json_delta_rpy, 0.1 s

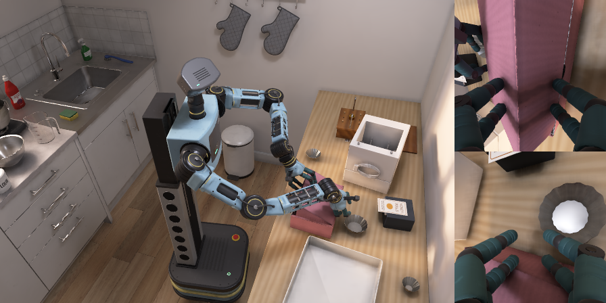R 676 -79 78, 42 35 -84, -4 -91 -41, 30, tips 19 -23 131, 19 23 131, -19 23 131, -19 -23 131. L 509 -11 122, 54 -12 -83, -81 19 -56, 58, tips 18 35 131, 19 -39 131, -19 -39 131, -19 35 131. Base. Camera 438 -1156 1306, -18 74 -65, 98 18 -7

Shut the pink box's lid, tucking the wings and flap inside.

{"right": {"position": {"x": 0.3, "y": 0.2, "z": -0.3}}, "left": {"position": {"x": 1.1, "y": -0.3, "z": 3.4}, "grip": 0.38, "ring": {"ring_x": 0.0, "ring_y": 1.0, "ring_z": 0.1}}}
